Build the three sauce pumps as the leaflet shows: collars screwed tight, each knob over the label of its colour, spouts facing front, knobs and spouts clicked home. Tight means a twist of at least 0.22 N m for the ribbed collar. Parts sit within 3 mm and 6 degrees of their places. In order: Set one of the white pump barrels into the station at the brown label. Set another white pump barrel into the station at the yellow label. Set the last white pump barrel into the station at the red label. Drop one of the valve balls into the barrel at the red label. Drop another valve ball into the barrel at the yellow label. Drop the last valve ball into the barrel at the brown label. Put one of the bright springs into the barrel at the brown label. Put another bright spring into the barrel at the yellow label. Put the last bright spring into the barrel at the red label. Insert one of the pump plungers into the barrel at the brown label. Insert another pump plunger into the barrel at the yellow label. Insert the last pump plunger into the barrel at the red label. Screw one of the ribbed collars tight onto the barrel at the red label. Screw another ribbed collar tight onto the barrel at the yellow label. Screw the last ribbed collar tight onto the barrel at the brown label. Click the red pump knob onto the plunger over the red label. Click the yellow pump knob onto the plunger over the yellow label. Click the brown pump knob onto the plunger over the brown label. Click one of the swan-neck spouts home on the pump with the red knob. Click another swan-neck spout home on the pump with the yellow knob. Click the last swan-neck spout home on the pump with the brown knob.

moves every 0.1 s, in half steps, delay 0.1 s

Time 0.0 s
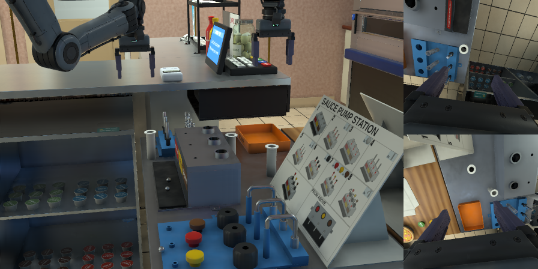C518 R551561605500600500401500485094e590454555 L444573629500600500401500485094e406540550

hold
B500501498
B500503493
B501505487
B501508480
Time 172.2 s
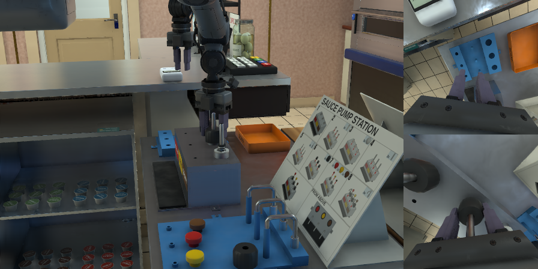C518 R505607575500600499579500438051e495500513 L481575670500600500593500463026e421476701

R502500501501602498500
R502500501501602498500
R502500499500602500500
R502500499500600500500
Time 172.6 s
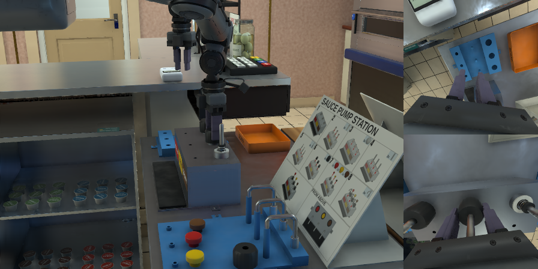C518 R505607575500600500513500401051e495507510 L481575670500600500593500463026e421476701

R502502499500600500500e497516497
R502502499500602500500e500502500
R502502499500602500500e500502500
R502502499500602500500e500500500
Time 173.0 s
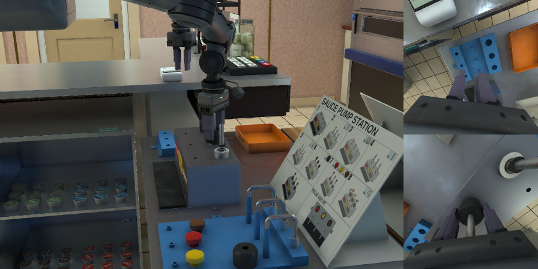C518 R505607575500600500440500420051e494510509 L481575670500600500593500463026e421476701

R502502499500602500500e501496502
R502502499498600499500e499500498
R501502498500600500500e500502500
R501502498500602500500e500502500
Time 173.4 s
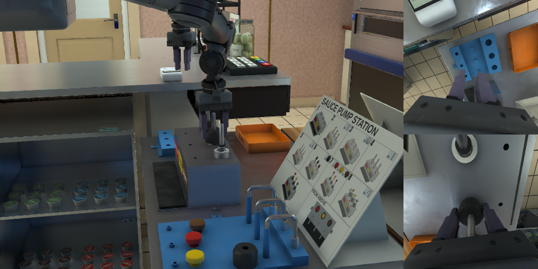C518 R505607575500600500401500484051e494511509 L481575670500600500593500463026e421476701

R501502498500602500500e500500500
R501502498500602500500e500502500
R501502498499600502500e501496502
R501502498500596500500
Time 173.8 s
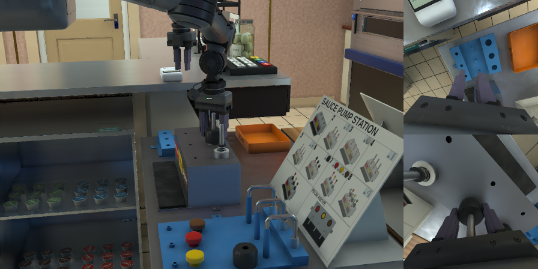C518 R506607575500600500418500558051e494511509 L481575670500600500593500463026e421476701

R501502498500570500500
R501500498500540500510e498506499
R501500498500518500508
hold
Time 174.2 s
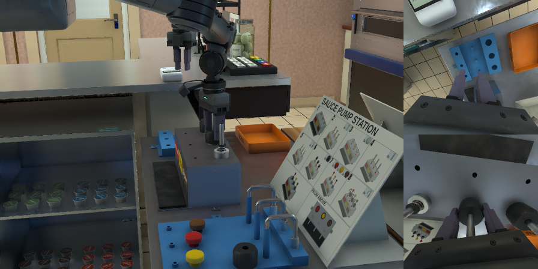C518 R506607575500600500459500591051e493512508 L481574670500600500593500463026e421476701

hold
R498500501499492502500
R499500502500456500500
R500500500500418500500
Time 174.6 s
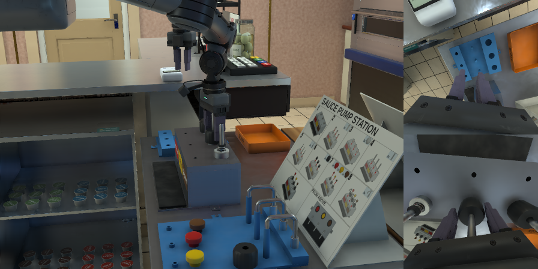C518 R506607575500600500459500591059e493512508 L481575670500600500593500463026e421476701

R498500499500402500500e508470509
R499500502500400500500
R500500500500398500500
R500500500500398500500
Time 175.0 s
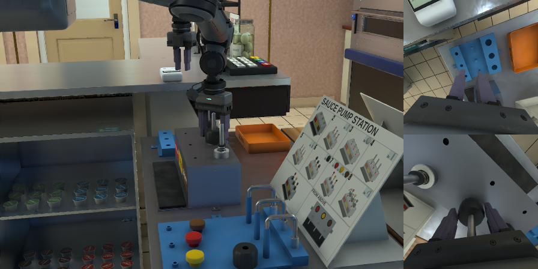C518 R506607575500600500411500545059e495507510 L481575670500600500593500463026e421476701

R500500500500400500500e504468514
R500498500500400500500
R500498500500398500500
R500500500500398500500e501468517
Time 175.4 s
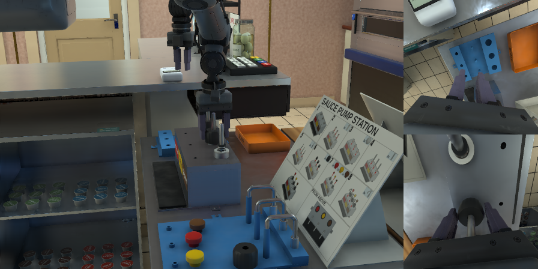C518 R506607575500600500405500470059e496500513 L481575670500600500593500463026e421476701

R500500500500398500500
R500500500500400500500
R500500500500400500500e498464522
R502500501500398500500
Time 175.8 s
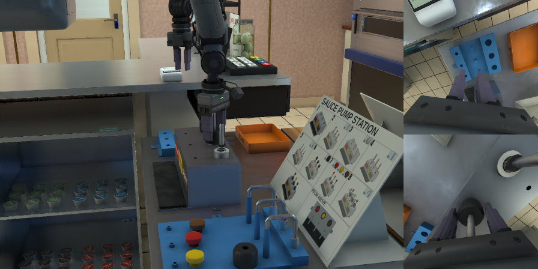C518 R505608575500600500452500412059e496493517 L481575670500600500593500463026e421476701

R502498501500398500500e499486510
R500498500500400500500e501504496
R498502499500400500500
R500502500500398500500e500496506
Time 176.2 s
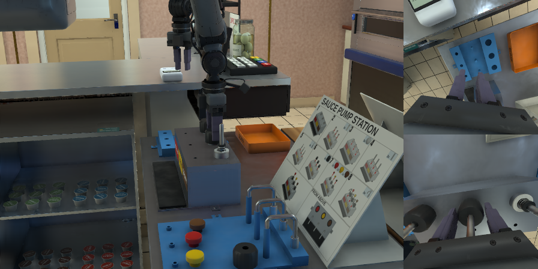C518 R506607575500600500527500404059e495490519 L481574670500600500593500463026e421476701

R500500500500398500500e501504496
R500500500500400500500e502508494
R500500500500400500500e500500500
R500500500500398500500e499496502
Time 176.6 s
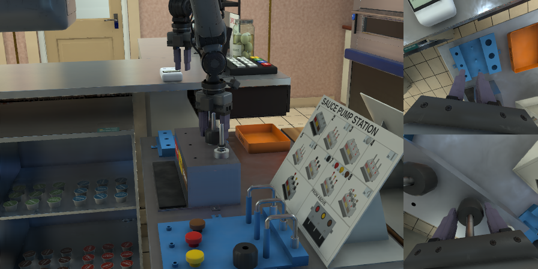C518 R506608575500600500587500450059e495489519 L481575670500600500593500463026e421476701

R500500500499398502500e499500502
R500500500499404502500e500498500 Le499502502
R500498500500430500500e501504496
R500500500500460500500 Le500492500
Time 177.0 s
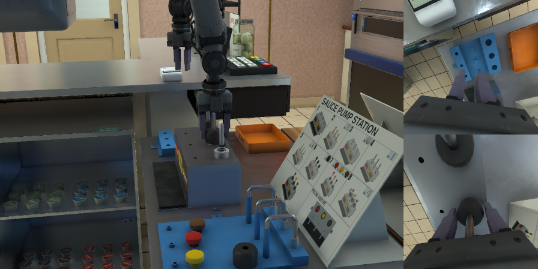C518 R506607575500600500597500523059e495489520 L481575670500600500593500463026e421476701

R500502500500482500500e501508496
hold
hold
R500498500500500500488
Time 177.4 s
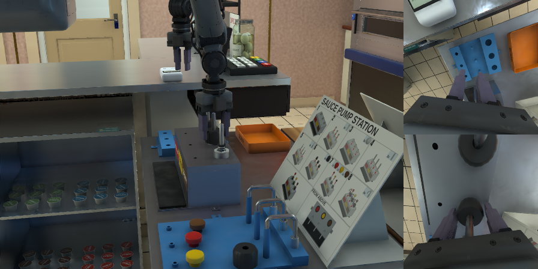C518 R506608575500600500591500541059e495490519 L481575670500600500593500463026e421476701

hold
hold
hold
hold
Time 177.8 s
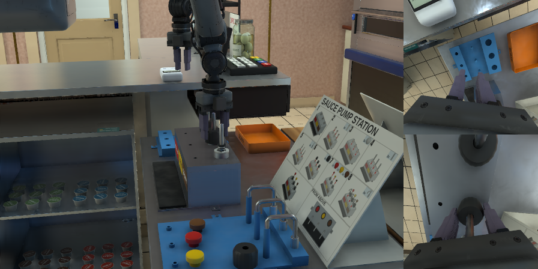C518 R505607575500600500591500541051e495490519 L481575670500600500593500463026e421476701

hold
hold
R500500500500500500494
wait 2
R500500500500546500500
R500500500500592500500
R502502501500608500500
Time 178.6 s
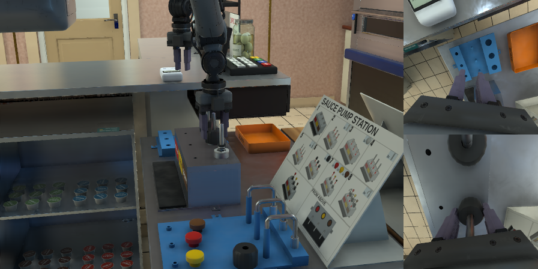C518 R505607575500600500598500519051e495491518 L481575670500600500593500463026e421476701

R502502501500608500500
R502502501500608500500
R502502501500608500500
R502502501500608500500
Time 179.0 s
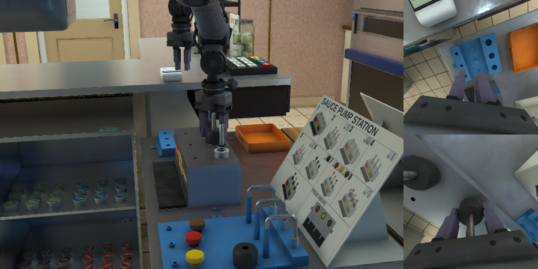C518 R505607575500600500581500441051e496499513 L481575670500600500593500463026e421476701

R502502501500608500500e495528488
R502502501501608498500
R502502501500608500500
R502502499500608500500
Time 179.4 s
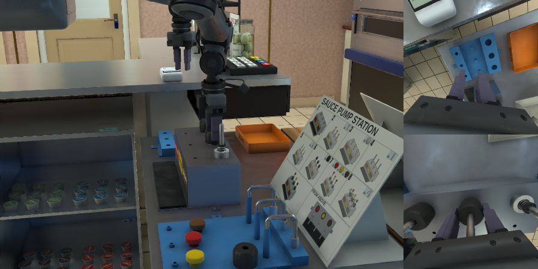C518 R505608575500600500512500401051e495506510 L481575670500600500593500463026e421475701

R502502499500608500500e494524492
R502502499500608500500e499508498
R502502499500608500500e500502500
R502502499498608499500e498504499
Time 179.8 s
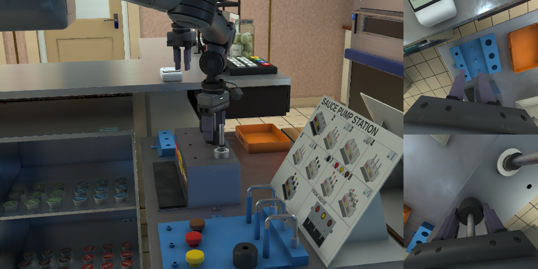C518 R505608575500600500435500424051e494511509 L481575670500600500593500463026e421475701

R502502499498608499500e499500502
R503502497498608499500e500500500
R501502496498608499500e501496504
R501502496498608499500
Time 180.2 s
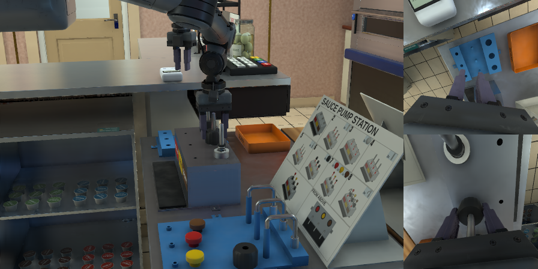C518 R505608575500600500400500496051e494511509 L481575670500600500593500463026e421475701

R501502496500604500500e501500504
R501502498500586500500
R501500498500566500500e499504502
R501500498499558502500e501496502
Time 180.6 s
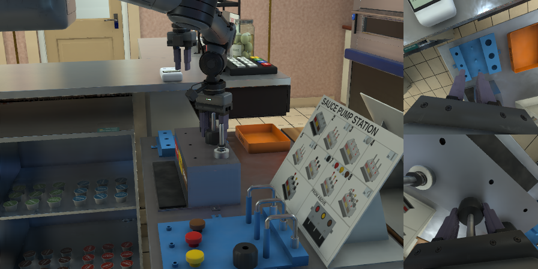C518 R506608575500600500421500561051e493511509 L481575670500600500593500463026e421475701

R501500498500556500506
R501500498500556500504e500502500
R501500498500556500500
R502500499500536500500
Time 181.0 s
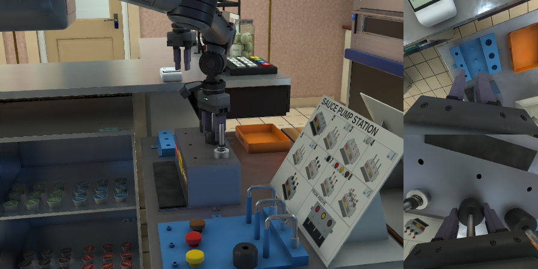C518 R505608575500600500451500587052e493511509 L481575670500600500593500463026e421475701

R502500499500514500500
R502500499500504500504
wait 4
R502500499500502500500
hold
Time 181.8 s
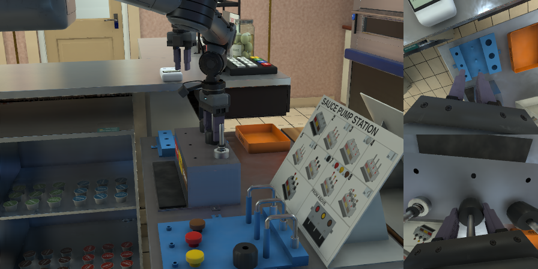C518 R505608575500600500460500592051e493512508 L481575670500600500593500463026e421475701

hold
R502500499500502500516
hold
hold
hold
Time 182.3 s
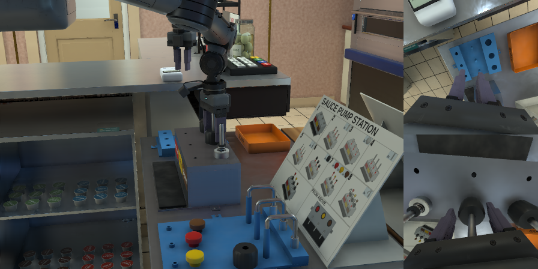C518 R506608575500600500461500592067e493512508 L481575670500600500593500463026e421475701

hold
hold
R499482502500478500500
R500460500500458500500e513458500
R503440497500448500500e517434499
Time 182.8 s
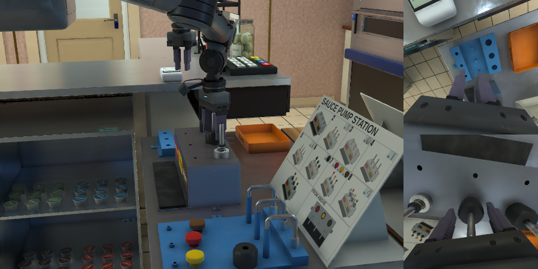C518 R505605575500600500451500587067e494511508 L481575670500600500593500463026e421475701

R503428490500448500500e517420492
R504420474500466500500e514414473
R504422451500486500500e511412455
R508450423499492502500e504436430
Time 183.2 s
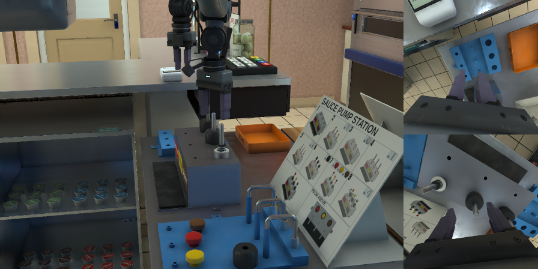C518 R506589571500600500427500569067e497495505 L481575670500600500593500463026e421475701

R512482403499490502500e499470410
R511504393499490502500e491492403
R511512393500490500500e484496406
R512522395500490500500e480500411
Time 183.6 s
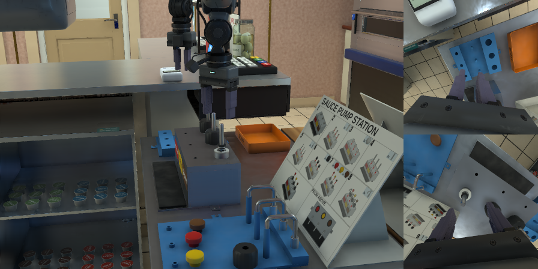C518 R508585550500600500423500563067e497486487 L481575670500600500593500463026e421475701

R512528397500488500500e475514414
R512532397498488499500
R514534396498490499500
R512534397500490500500
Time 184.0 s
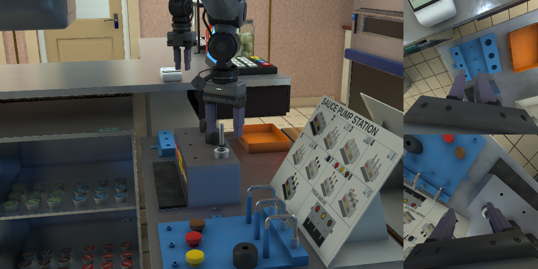C518 R511592527500600500417500556067e491488468 L481575670500600500593500463026e421475701

R512532397500490500500
R511532399500490500500
R513534398500490500500e465502448
R512534397500490500500
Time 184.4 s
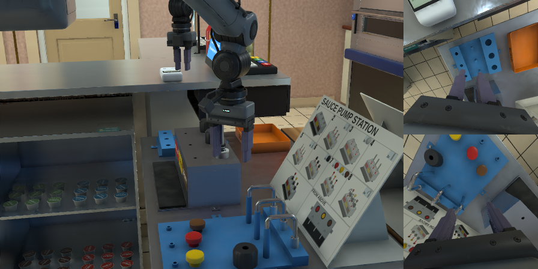C518 R514599504500600500413500550067e483490452 L481575670500600500593500463026e421475701

R513532398500490500500
R511534399500490500500
R511534399501490498500e462520460
R510538401498490499500
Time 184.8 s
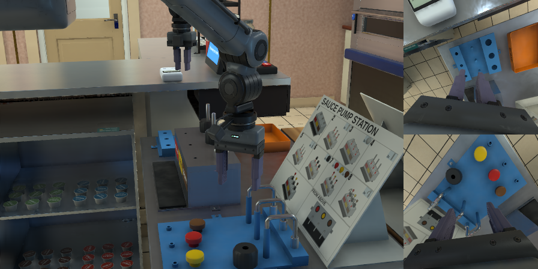C518 R517606482500600500410499543067e475491442 L481575670500600500593500463026e421475701

R510548411498490499500
R510566438
R503582468500496500500
R501574490e507548519
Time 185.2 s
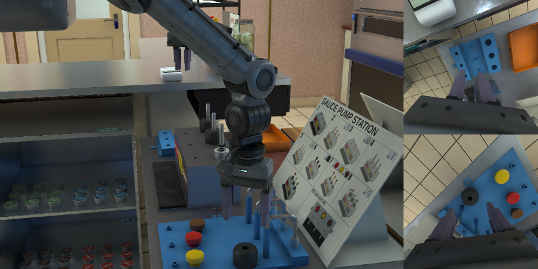C518 R518619465499600500407500537067e471497439 L481575670500600500593500463026e421476701

R501552498501500498500
R501526498
hold
hold
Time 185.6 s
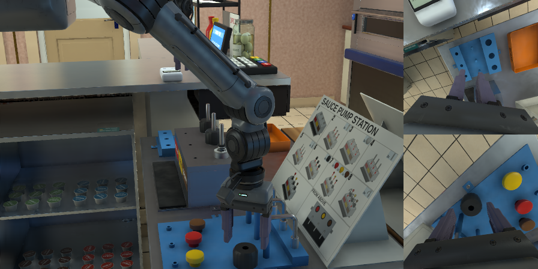C518 R518629464500600500407500537067e472505442 L481575670500600500593500463026e421475701

hold
R498518501
R497536503
R496540505
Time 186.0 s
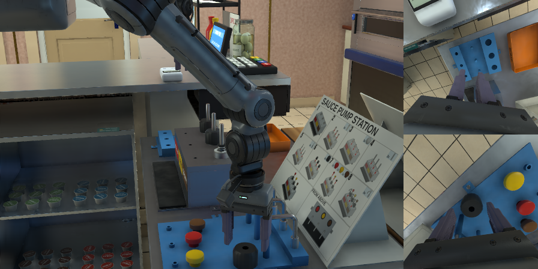C518 R518631464500600500407500537067e473506443 L481575670500600500593500463026e421475701

R499534502
R502520499
hold
hold
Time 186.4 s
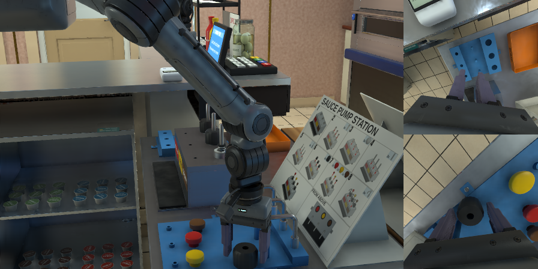C518 R518637465500600500407500537067e474510446 L481575670500600500593500463026e421475701

R500498500500500500481
hold
R500500500
hold
hold
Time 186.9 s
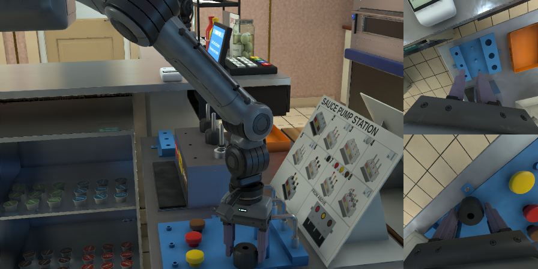C518 R518637465500600500407500537052e474510446 L481575670500600500593500463026e421475701

hold
hold
R500500500500500500495
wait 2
R500482500
R500462500
R501440498
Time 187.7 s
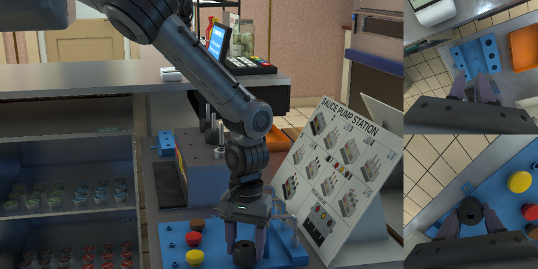C518 R518634465500600500407500537051e474509445 L481575670500600500593500463026e421475701

R499424502
R498416506500496500500e487450473
R499418512499488502500
R496434526499476502500
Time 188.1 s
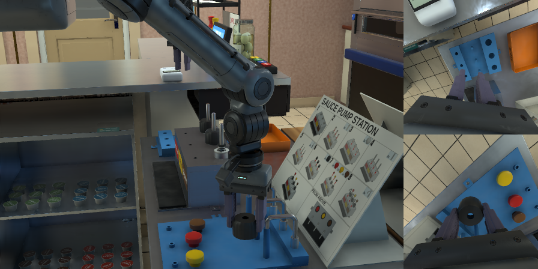C518 R518618466501600500406501535051e470500438 L481574670500600500593500463026e421475701

R494452542499464502500
R491464560500450500500
R489468572500438500500
R488470578500430500500
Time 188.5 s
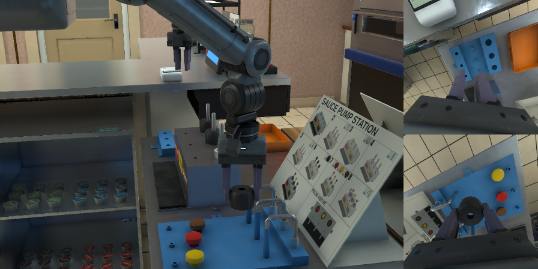C518 R516607476500600500400500503051e470494438 L481575670500600500593500463026e421475701

R486468581502428501500e533478530
R486468581499430502500e534478535
R487468580499430502500e533484537
R486470581502430501500e532480539
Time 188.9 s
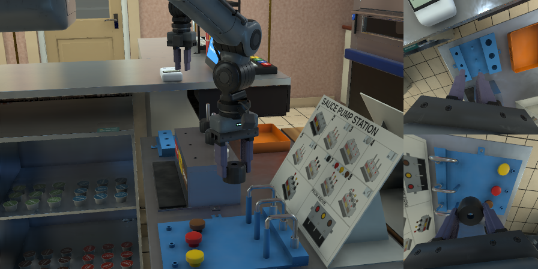C518 R514600494500600499413500451051e477490444 L481574670500600500593500463026e421475701

R487470580500430500500
R488468582500428500500
R486468581500428500500
R487468580500430500500
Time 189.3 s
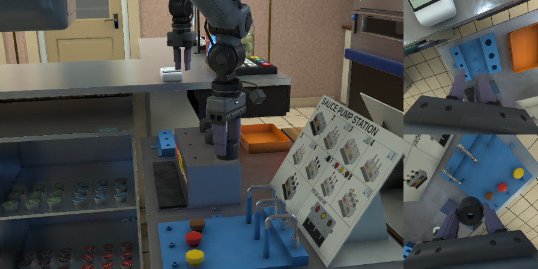C518 R511593512500600500451500413051e484486453 L481575670500600500593500463026e421475701

R487468580502430501500e530472561
R486468581501430502500
R488468582500430500500
R487468580500430500500
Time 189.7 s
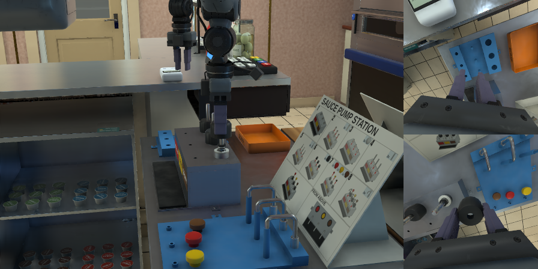C518 R508586529500600500503500400051e491480466 L481575670500600500593500463026e421475701

R489470574500434500500
R491476560500448500500
R494484542500464500500
R496492522502480501500
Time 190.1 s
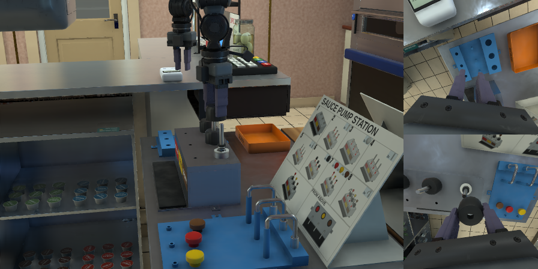C518 R505581544500600500546500411051e495475480 L481575670500600500593500463026e421475701

hold
R500500500500500500500
hold
R502502501
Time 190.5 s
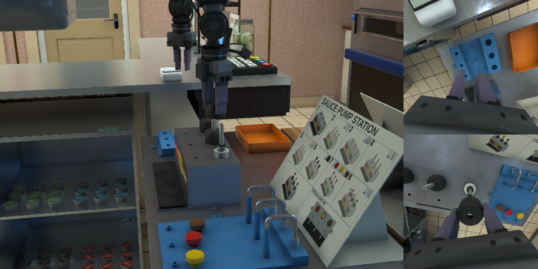C518 R505580546500600500551500414051e495475482 L481575670500600500593500463026e421475701

R512512503
R519524508
R518538509
R514546508e506522523
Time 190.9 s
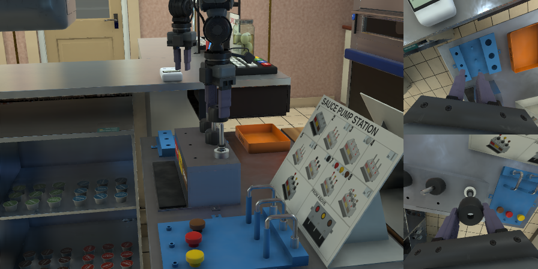C518 R508584547500600500551500414051e496477484 L481575670500600500593500463026e421475701

R507546504
R504540501
R501534498
R500534500
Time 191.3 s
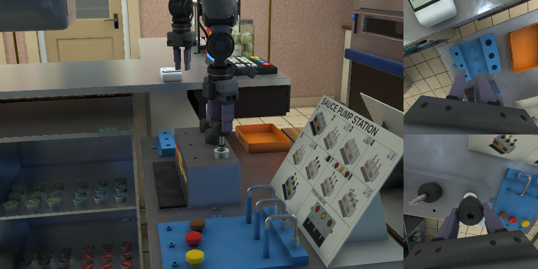C518 R509594548500600500551500414051e497482488 L481575670500600500593500463026e421475701

R498542499
R498550499
R498544499
R500530500
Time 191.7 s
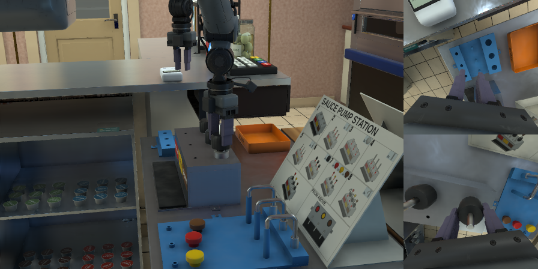C518 R509603548500600500551500414051e497488489 L481575670500600500593500463026e421475701

R500514500
hold
hold
R499504498500540500500
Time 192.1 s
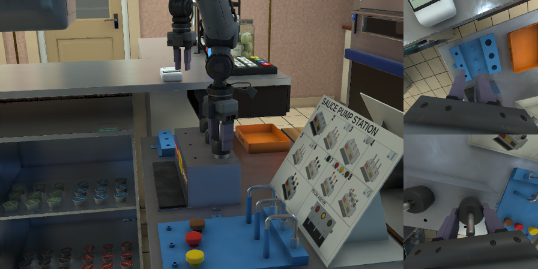C518 R509605548500600500551500414051e497491490 L481575670500600500593500463026e421475701

R499504498500582500500
R501504498500598500500e496528486
R501504498500600500500
R501504498500600500500
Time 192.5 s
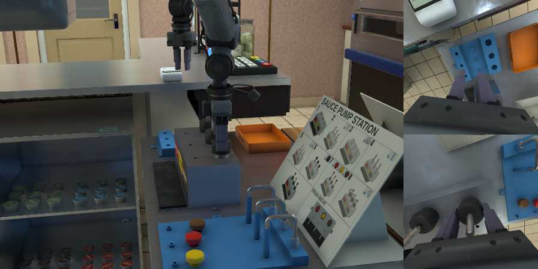C518 R509605548500600500496500400051e496495488 L481574670500600500593500464026e421475701

R499504496500600500500e495526488
R499504496500598500500
R499504496500598500500
R499504496500600500500
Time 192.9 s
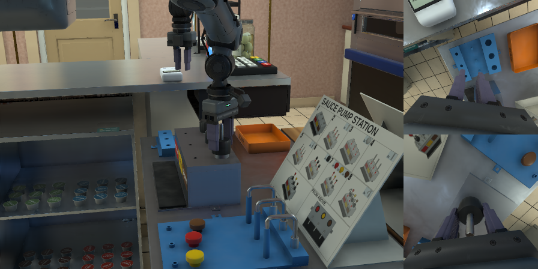C518 R509606548500600500430500429051e495500486 L481574670500600500593500463026e421475701

R500504494500600500500
R498504493500600500500e494522492
R498504493500600500500
R498504493499600502500
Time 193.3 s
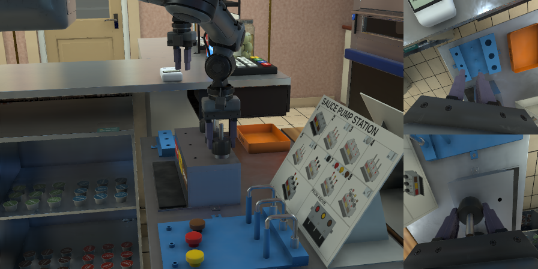C518 R509606548500600500400500496051e494506484 L481574670500600500593500463026e421475701

R496504493499600502500
R496504493499598502500e499504498
R495504494499598502500e502496501
R493504494499600502500
